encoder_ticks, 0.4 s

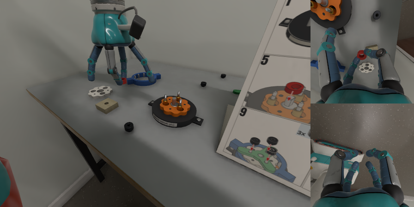R joints -12 51 -101 75 -41 -32 -23, -155 -411 451, -2 0 -100, -89 45 1, 30, tips 0 -22 123, 21 0 123, 0 22 123, -21 0 123. L joints 65 76 -62 136 -91 86 -74, 324 273 912, -1 0 -100, -85 -53 1, 17, tips 0 14 123, 76 0 122, 0 -16 124, -76 0 121. Torso joints 411. Base. Head 34 34. Camera 150 50 1020, 68 47 -57, 56 -83 0
1914,2624,902,2897,1580,1678,1781,30,0,-22,123,21,0,123,0,22,123,-21,0,123,2791,2916,1339,3596,1012,3028,1202,17,0,14,123,76,0,122,0,-16,124,-76,0,121,411,0,0,2048,2439,2440

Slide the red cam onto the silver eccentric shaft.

1914,2624,902,2897,1580,1678,1781,30,0,-22,123,21,0,123,0,21,124,-21,0,123,2876,2664,1305,3439,981,3089,1294,2,0,1,115,76,0,122,0,5,112,-76,0,121,411,0,0,2048,2438,2440
